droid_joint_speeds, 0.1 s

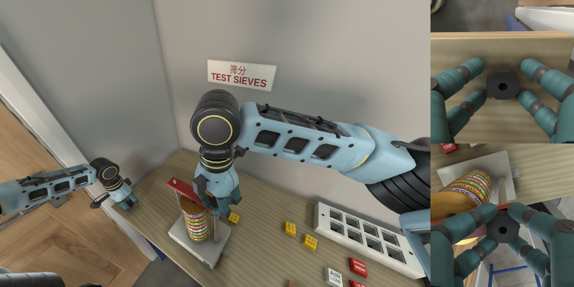R joints 101 4 -76 102 104 -102 -141, 317 69 283, 0 0 -100, -49 -87 0, 9, tips 19 -12 130, 19 13 130, -19 12 130, -19 -12 130. L joints 103 93 -127 105 83 -66 -93, 361 471 15, 0 0 -100, 29 96 0, 33, tips 19 25 131, 19 -25 131, -19 -25 131, -19 25 131. Torso joints 688. Base. Camera 137 24 601, 77 20 -61, 25 -97 0

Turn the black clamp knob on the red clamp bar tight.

[0.21, 0.04, -0.19, -0.01, 0.18, 0.19, 1.97, 1.00, 0.001, 0.014, -0.010, 0.000, -0.016, -0.010, 0.000, -0.015, -0.014, 0.000, 0.015, -0.003, 0.00, 0.00, 0.00, 0.00, 0.00, 0.01, 0.00, 0.70, 0.000, 0.000, 0.000, 0.000, 0.000, 0.000, 0.000, 0.000, 0.000, 0.000, 0.000, 0.000, 0.003, 0.000, 0.000, 0.00]
